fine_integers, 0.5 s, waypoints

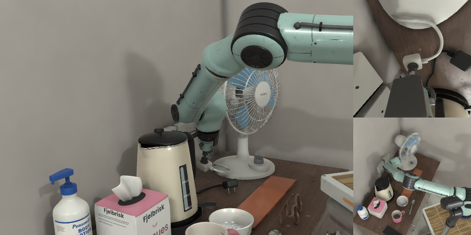R 876 305 69, 34 3 -94, -75 -59 -29, 0. Camera -176 575 454, 96 -17 -22, -19 -98 -5
87550,30492,6945,-26148,13157,-4480,0

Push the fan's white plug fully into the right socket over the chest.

89547,28865,8080,-22334,12764,-7099,0
